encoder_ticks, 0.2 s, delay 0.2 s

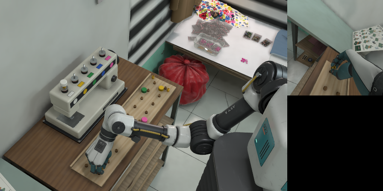R joints 22 0 86 31 -86 -54, 514 -143 67, 0 0 -100, 54 84 0, 4, tips 15 38 124, 24 56 125, 6 57 125, -10 41 60, -21 40 54. Torso joints 390. Base. Camera 439 495 1207, -5 -66 -75, -100 0 7
2300,2052,3021,2399,1074,1432,4,15,38,124,24,56,125,6,57,125,-10,41,60,-21,40,54,390,0,0,2048

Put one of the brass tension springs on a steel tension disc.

2297,2088,3205,2335,1005,1695,0,16,46,121,23,51,123,6,52,123,-10,42,57,-21,41,52,390,0,0,2048
